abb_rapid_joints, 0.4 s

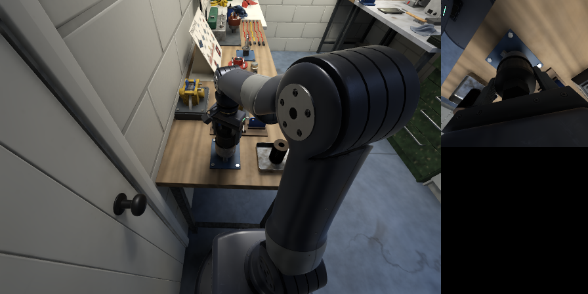R joints -18 22 88 0 69 49, 455 129 110, 0 0 -100, 52 85 0, 79. Torso joints 437. Base. Camera 16 154 597, 62 0 -78, 0 -100 0
MoveAbsJ [-18.0,22.4,88.3,0.2,69.3,49.3], vmax, fine, tool0;
g_MoveTo 79.2;
Set_torso [437.4];
Set_base [0.0,0.0,0.0];

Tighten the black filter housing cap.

MoveAbsJ [-17.9,22.4,88.1,0.2,69.5,50.2], vmax, fine, tool0;
g_MoveTo 61.9;
Set_base [0.0,-0.1,0.0];
